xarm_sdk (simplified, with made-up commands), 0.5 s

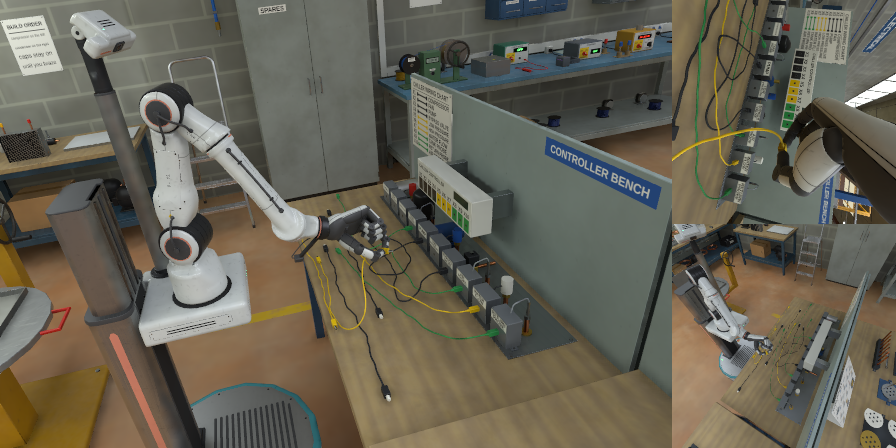R 596 -107 217, 71 -49 -51, 62 78 9, 0, tips 24 51 154, 26 81 157, 9 65 89, -15 61 79, -32 60 72. Base. Camera 278 -1170 912, 15 87 -47, 97 -22 -11
arm.set_servo_cartesian([595.8, -106.7, 217.3, 169.4, 58.9, 132.8])
arm.set_gripper_position(0)
arm.move_thumb(24.5, 51.4, 153.8)
arm.move_index(25.9, 81.0, 156.5)
arm.move_middle(9.1, 64.5, 88.6)
arm.move_ring(-14.7, 61.2, 79.0)
arm.move_little(-31.8, 59.8, 72.0)
base.move(0.0, 0.0, 0.0)

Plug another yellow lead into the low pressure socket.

arm.set_servo_cartesian([622.1, 9.9, 210.3, 171.2, 58.0, 150.5])
arm.move_thumb(27.4, 69.4, 144.8)
arm.move_index(29.7, 62.0, 145.5)
arm.move_middle(9.2, 64.5, 88.7)
arm.move_ring(-14.9, 61.6, 78.5)
arm.move_little(-31.2, 59.7, 72.3)
